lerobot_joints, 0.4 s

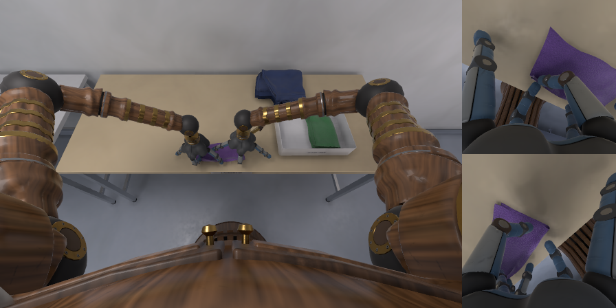R joints 31 74 -121 103 65 -66 -87, 553 -70 839, 0 -1 -100, -98 17 0, 43, tips 0 -31 179, 143 0 160, 0 32 179, -146 0 158. L joints 36 82 -130 108 66 -55 -112, 541 147 833, 0 -1 -100, 97 -24 0, 0, tips 0 10 175, 123 0 175, 0 -8 173, -115 0 177. Torso joints 477. Base. Camera 102 -2 1702, 46 -1 -89, -3 -100 0
{"right_j1.pos": 30.8, "right_j2.pos": 74.2, "right_j3.pos": -120.9, "right_j4.pos": 103.4, "right_j5.pos": 65.2, "right_j6.pos": -65.7, "right_j7.pos": -87.4, "right_grip.pos": 22, "right_thumb_x.pos": 0.0, "right_thumb_y.pos": -30.6, "right_thumb_z.pos": 178.8, "right_index_x.pos": 142.9, "right_index_y.pos": 0.0, "right_index_z.pos": 160.4, "right_middle_x.pos": 0.0, "right_middle_y.pos": 31.9, "right_middle_z.pos": 178.9, "right_ring_x.pos": -145.6, "right_ring_y.pos": 0.0, "right_ring_z.pos": 158.1, "left_j1.pos": 35.7, "left_j2.pos": 82.0, "left_j3.pos": -130.4, "left_j4.pos": 107.9, "left_j5.pos": 66.2, "left_j6.pos": -55.0, "left_j7.pos": -111.5, "left_grip.pos": 0, "left_thumb_x.pos": 0.0, "left_thumb_y.pos": 10.3, "left_thumb_z.pos": 174.8, "left_index_x.pos": 122.6, "left_index_y.pos": 0.0, "left_index_z.pos": 175.0, "left_middle_x.pos": 0.0, "left_middle_y.pos": -8.4, "left_middle_z.pos": 173.5, "left_ring_x.pos": -115.3, "left_ring_y.pos": 0.0, "left_ring_z.pos": 177.0, "t1.pos": 477.1, "forward.pos": 0.0, "left.pos": 0.0, "turn_left.pos": 0.0}

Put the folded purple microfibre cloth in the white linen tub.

{"right_j1.pos": 31.1, "right_j2.pos": 73.7, "right_j3.pos": -121.6, "right_j4.pos": 104.7, "right_j5.pos": 63.9, "right_j6.pos": -65.8, "right_j7.pos": -84.3, "right_grip.pos": 13, "right_thumb_x.pos": 0.0, "right_thumb_y.pos": -23.2, "right_thumb_z.pos": 177.2, "right_index_x.pos": 145.0, "right_index_y.pos": 0.0, "right_index_z.pos": 158.4, "right_middle_x.pos": 0.0, "right_middle_y.pos": 22.2, "right_middle_z.pos": 176.9, "right_ring_x.pos": -144.7, "right_ring_y.pos": 0.0, "right_ring_z.pos": 158.4, "left_j1.pos": 35.7, "left_j2.pos": 82.1, "left_j3.pos": -130.4, "left_j4.pos": 107.8, "left_j5.pos": 66.4, "left_j6.pos": -55.0, "left_j7.pos": -111.7, "left_grip.pos": 0, "left_thumb_x.pos": 0.0, "left_thumb_y.pos": 4.9, "left_thumb_z.pos": 171.2, "left_index_x.pos": 129.0, "left_index_y.pos": 0.0, "left_index_z.pos": 170.1, "left_middle_x.pos": 0.0, "left_middle_y.pos": 1.0, "left_middle_z.pos": 167.5, "left_ring_x.pos": -115.8, "left_ring_y.pos": 0.0, "left_ring_z.pos": 177.3, "t1.pos": 477.0, "forward.pos": 0.0, "left.pos": -0.1, "turn_left.pos": 0.0}
